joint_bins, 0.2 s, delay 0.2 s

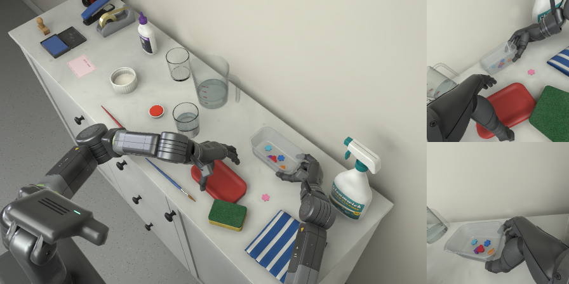R joints 70 21 -50 62 -98 40 -142, 710 -23 883, 0 85 -53, 100 0 0, 49, tips 15 2 124, 15 87 125, 6 45 63, -10 43 56, -22 42 50. L joints 76 31 -55 112 47 -96 65, 531 85 911, -1 -15 -99, -100 0 1, 96, tips 15 17 120, 21 -111 121, 4 -112 122, -13 -112 119, -28 -109 99. Torso joints 194. Camera 140 -426 1966, 35 47 -81, 74 -67 -7

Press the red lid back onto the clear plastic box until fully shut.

128 128 128 128 128 128 128 89 128 128 128 128 128 128 128 128 128 128 128 128 128 128 128 127 131 122 129 126 134 131 253 128 128 128 128 128 128 128 128 128 128 128 128 128 128 128 128
